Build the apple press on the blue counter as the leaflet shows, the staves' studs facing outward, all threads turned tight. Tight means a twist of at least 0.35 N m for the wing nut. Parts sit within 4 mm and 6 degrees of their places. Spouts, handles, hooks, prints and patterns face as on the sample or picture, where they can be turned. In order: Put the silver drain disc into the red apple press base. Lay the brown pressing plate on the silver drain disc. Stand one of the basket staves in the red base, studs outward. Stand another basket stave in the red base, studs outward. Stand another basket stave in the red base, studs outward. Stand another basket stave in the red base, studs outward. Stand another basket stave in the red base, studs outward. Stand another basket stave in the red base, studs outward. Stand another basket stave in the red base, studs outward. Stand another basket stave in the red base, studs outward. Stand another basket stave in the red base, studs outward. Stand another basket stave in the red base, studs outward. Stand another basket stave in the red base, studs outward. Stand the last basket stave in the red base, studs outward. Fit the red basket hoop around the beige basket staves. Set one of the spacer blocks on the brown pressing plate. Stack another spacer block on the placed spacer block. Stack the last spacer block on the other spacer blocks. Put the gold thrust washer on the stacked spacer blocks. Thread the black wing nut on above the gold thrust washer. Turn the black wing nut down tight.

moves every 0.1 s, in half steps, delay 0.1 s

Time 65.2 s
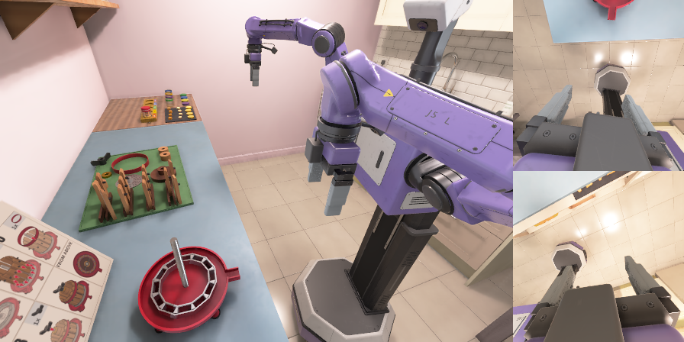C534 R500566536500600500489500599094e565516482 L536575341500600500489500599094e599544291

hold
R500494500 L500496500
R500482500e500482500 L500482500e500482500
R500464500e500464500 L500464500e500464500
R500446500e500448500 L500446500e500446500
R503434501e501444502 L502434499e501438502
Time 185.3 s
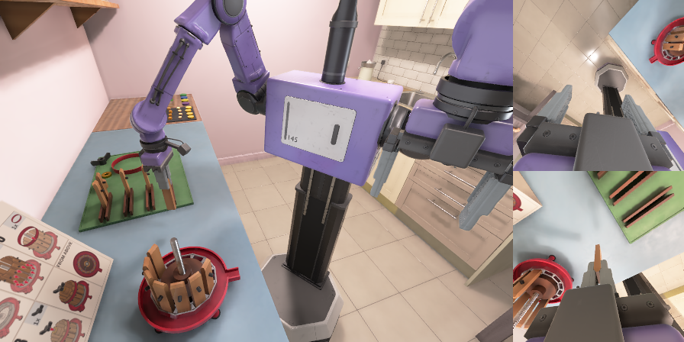C534 R434610389500600501501499600010e481492418 L556553309500600500419500559094e636521322

R531488395500450500500
R531490395500450500500
R532488394499450498500
R532490394497450499500
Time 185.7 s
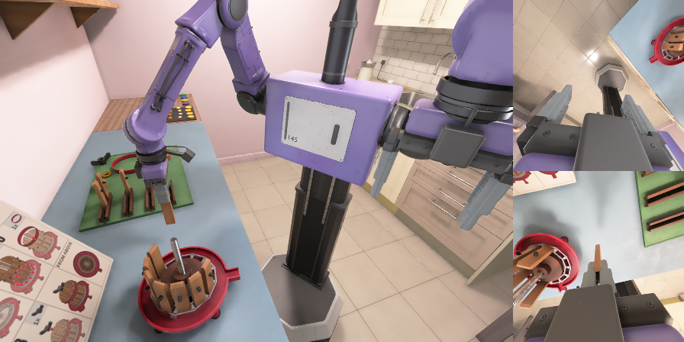C534 R439608371500600501473499596010e482494413 L556553309500600500419500559094e636521322

R531490395497452499500
R531498395498452501500
R529508401500452500500
R522526425500460500500
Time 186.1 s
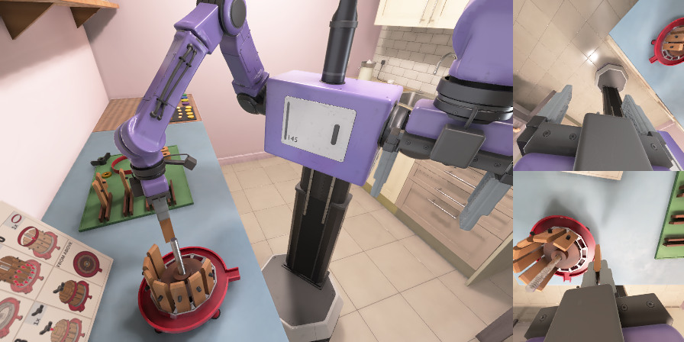C534 R445606352500600500444500583010e481500405 L556553309500600500419500559094e636521322

R513538454499472498500
R505534481
R502518495497494499500
R500504500498498501500
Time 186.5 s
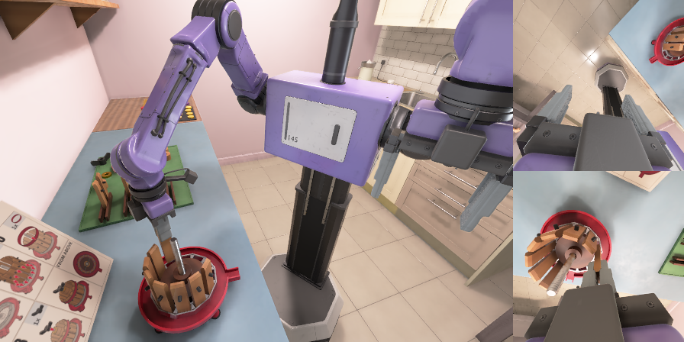C534 R447612344501600501431500573010e479504401 L556553309500600500419500559094e636521322

hold
hold
hold
R497506499
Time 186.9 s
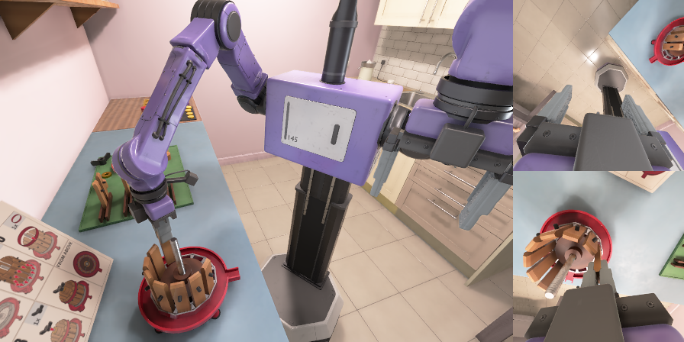C534 R447612344500600500431500572010e479504401 L557553309500600500419500559094e636521322

R495512498
R496518500500498500500
R497522499
R500526500
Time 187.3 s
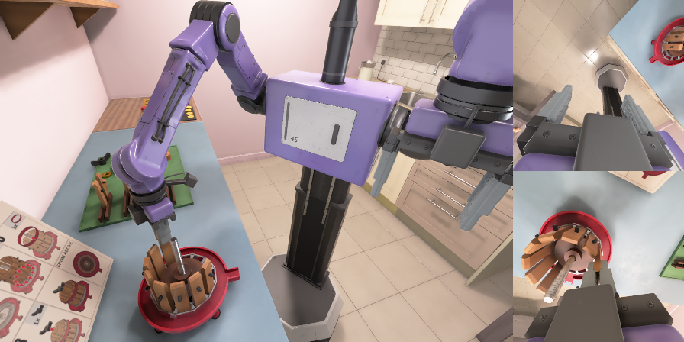C534 R447614344500600500431500572010e478506400 L556553309500600500419500559094e636521322

R500528500
R500526500
R500520500
R500512500
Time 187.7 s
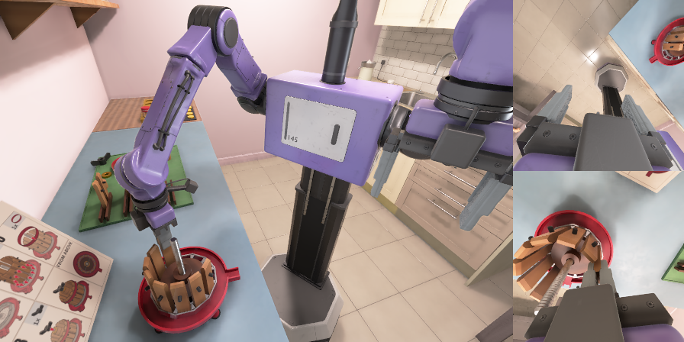C534 R447618343500600500430500572010e477508398 L557553309500600500419500559094e636521322

hold
hold
hold
hold
R500500500500500500515
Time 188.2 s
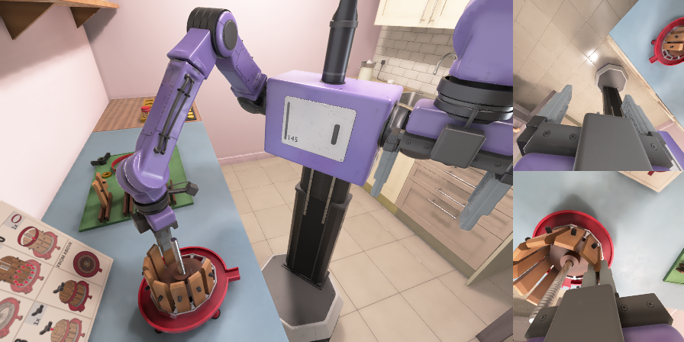C534 R447619343500600500430500572010e477508398 L557553309500600500419500559094e636521322

hold
hold
hold
hold
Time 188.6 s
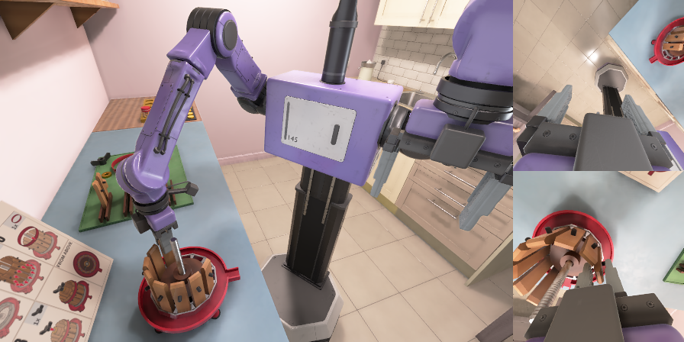C534 R447619343500600500430500572025e477508398 L556553309500600500419500559094e636521322

hold
R501472502
R498446505500498500500
R486424528500488500500
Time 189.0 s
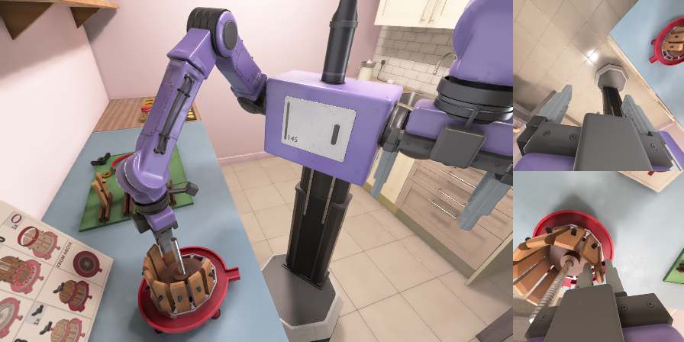C534 R447618344500600500430500572025e478506399 L556553309500600500419500559094e636521322

R469428559500474500515
R448450591500464500500
R437476612500458500500
R431494622502456499500
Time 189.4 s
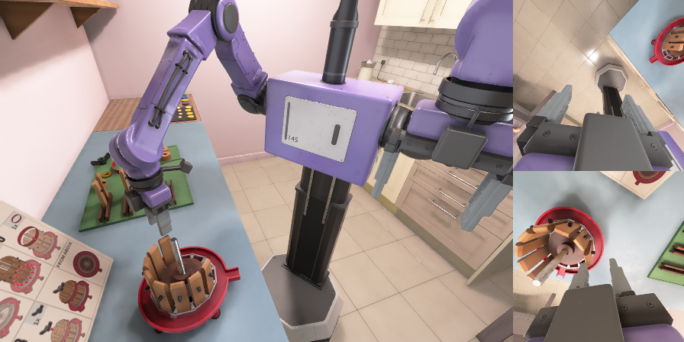C534 R443607351500600500423500563040e476500407 L557553309500600500419500559094e636521322

R428502625502456499500
R430504624502456499500
R430504624500456500500
R431504626501456502500
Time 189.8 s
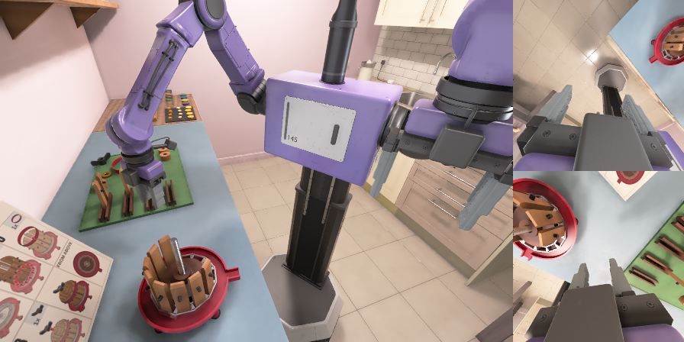C534 R431607371500600500409500542040e468496422 L556553309500600500419500559094e636521322

R429504627501456502500
R429504627503456501500
R430504624503456501500
R430502624503456501500
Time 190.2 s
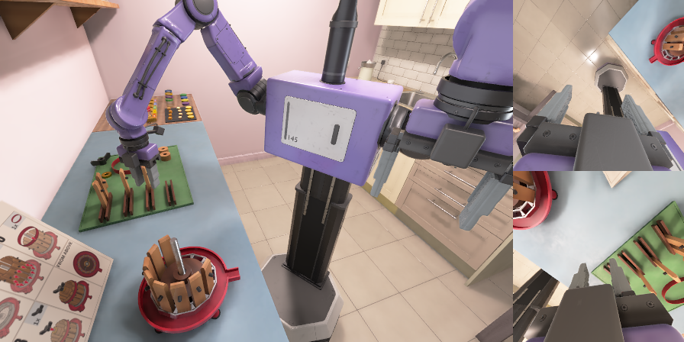C534 R418607394500600499401500515040e459496442 L556553309500600500419500559094e636521322

R430502624501456502500
R428502625500458500500e484518578
R429504627500458500500e492514555
R427508626503456501500e494510531
